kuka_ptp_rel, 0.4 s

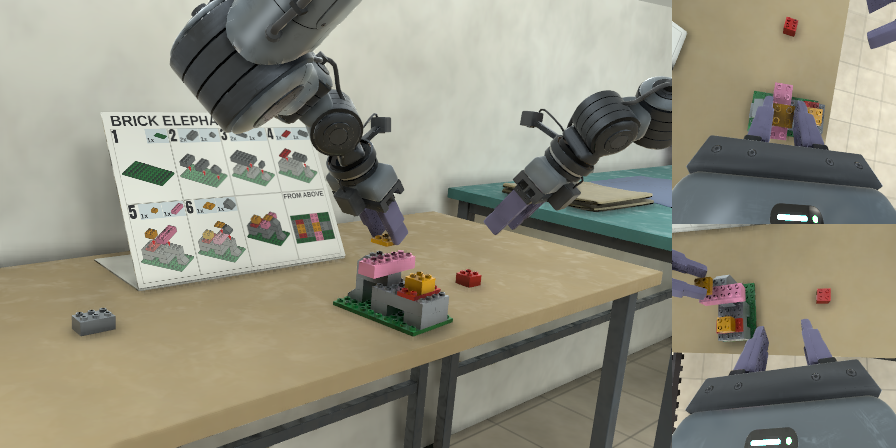R joints -4 61 -44 130 -4 -55 -115, 387 -228 149, 62 10 -78, 16 -99 0, 48. L joints 44 17 -62 78 -57 -16 -143, 483 -75 129, 5 -63 -78, -100 -8 0, 31. Torso joints 488. Base. Camera -228 649 367, 73 -64 -23, -65 -76 6

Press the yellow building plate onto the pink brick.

R: PTP_REL {A1 -2.43, A2 4.01, A3 -0.03, A4 1.24, A5 2.84, A6 2.59, A7 -0.14}
L: PTP_REL {A1 0.11, A2 -1.94, A3 -0.89, A4 -2.99, A5 1.56, A6 0.09, A7 -1.06}
L: GRIP(0.0)
